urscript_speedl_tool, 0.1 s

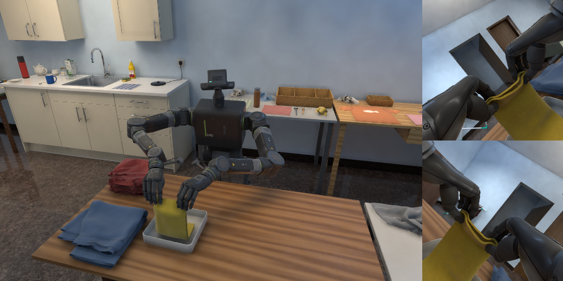R -217 665 882, 5 78 -63, 7 -63 -77, 0, tips 17 38 124, 23 53 126, 4 51 124, -12 47 122, -27 49 110. L -122 665 852, -40 77 -49, 49 63 60, 0, tips 16 -41 123, 21 -57 125, 4 -56 125, -12 -51 122, -28 -53 109. Base. Camera 843, -1 42 91, 100 2 0

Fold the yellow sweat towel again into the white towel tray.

speedl(in_tool([-0.009, 0.010, 0.068, 0.04, 0.01, 0.01]), a=5) # right
rq_move(255) # right
set_thumb([0.000, 0.000, 0.000]) # right
set_index([0.000, 0.000, 0.000]) # right
set_middle([0.000, 0.000, 0.000]) # right
set_ring([0.000, 0.000, 0.000]) # right
set_little([0.000, 0.000, 0.000]) # right
speedl(in_tool([-0.014, -0.003, 0.071, -0.14, 0.01, 0.00]), a=5) # left
rq_move(255) # left
set_thumb([0.000, 0.000, 0.000]) # left
set_index([0.000, 0.000, 0.000]) # left
set_middle([0.000, 0.000, 0.000]) # left
set_ring([0.000, 0.000, 0.000]) # left
set_little([0.000, 0.000, 0.000]) # left
set_base([0.000, 0.000, 0.00])
